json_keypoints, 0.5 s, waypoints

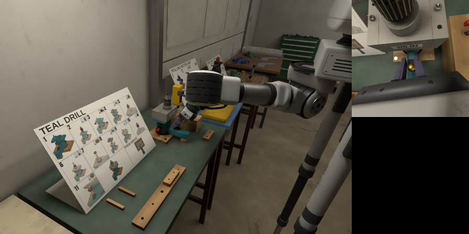R 715 -33 84, 56 11 -82, 19 -98 0, 20. Base. Camera 301 756 593, 41 -78 -47, -87 -49 5
{"arm": {"points": [647.4, -46.2, 181.9, 711.3, -13.3, 83.7, 718.9, -52.6, 83.6]}, "base": [0.0, 0.0, 0.000]}

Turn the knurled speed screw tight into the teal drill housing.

{"arm": {"points": [633.5, -54.5, 181.2, 698.9, -21.4, 84.1, 706.4, -60.8, 84.1]}}
